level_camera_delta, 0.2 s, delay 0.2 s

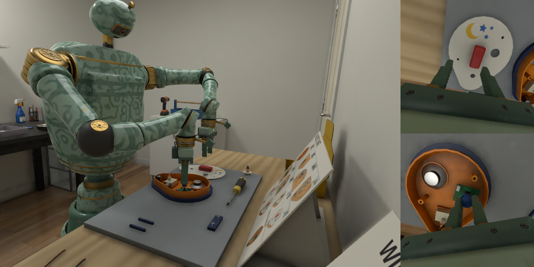R -42 314 767, 0 100 0, 11 0 -99, 19. L 44 289 1028, 0 100 0, -40 0 -92, 56. Base. Camera 1150, 1 19 98, 100 -4 0

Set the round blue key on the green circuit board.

R501502500500500500481 L500500500 B500500500
